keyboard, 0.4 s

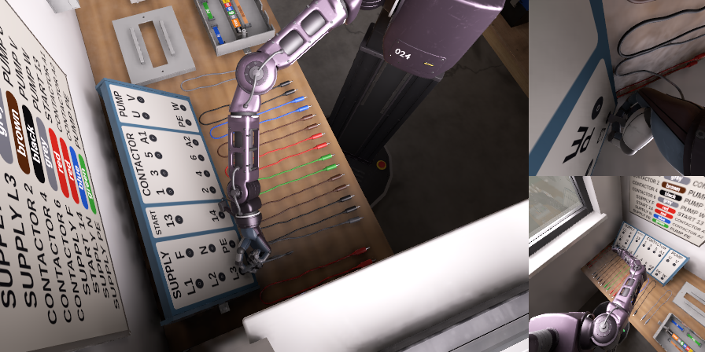R -10 886 72, -36 8 -93, 76 61 -24, 0, tips 14 33 90, 15 51 92, 5 38 53, -8 37 46, -18 35 43. Base. Camera 958, 4 94 34, 100 -4 0

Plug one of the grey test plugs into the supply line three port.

> thumb -1 0 0
